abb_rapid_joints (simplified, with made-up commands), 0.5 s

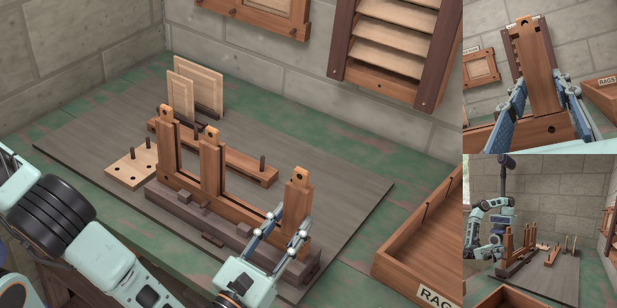R joints 106 96 20 60 -90 -91 -156, 235 -621 152, 89 -29 35, -31 -95 -1, 44. Torso joints 440. Base. Camera -476 -742 878, 74 25 -62, 33 -94 2
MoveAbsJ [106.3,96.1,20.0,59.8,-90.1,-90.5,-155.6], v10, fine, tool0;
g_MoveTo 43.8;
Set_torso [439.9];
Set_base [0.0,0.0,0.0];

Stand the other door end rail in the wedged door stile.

MoveAbsJ [106.4,95.8,19.7,60.5,-90.1,-90.2,-155.8], v20, fine, tool0;
g_MoveTo 34.1;
Set_base [-0.1,0.1,0.0];
